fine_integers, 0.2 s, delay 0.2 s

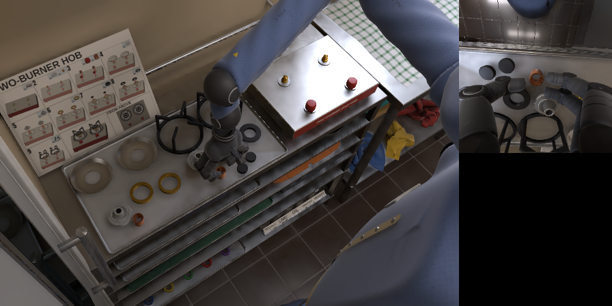R 599 -49 48, 0 0 -100, 20 98 0, 32, tips 0 -28 158, 15 26 160, -15 26 160. Base. Camera 143 457 1229, 34 -40 -85, -71 -70 4
59896,-4884,4812,3080,31242,38,3208,0,-2822,15824,1517,2635,15995,-1517,2637,16012,0,0,0

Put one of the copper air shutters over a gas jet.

60037,-4674,2306,3081,31231,49,3193,0,-2813,15826,1517,2623,16003,-1517,2625,16019,0,-1,-1
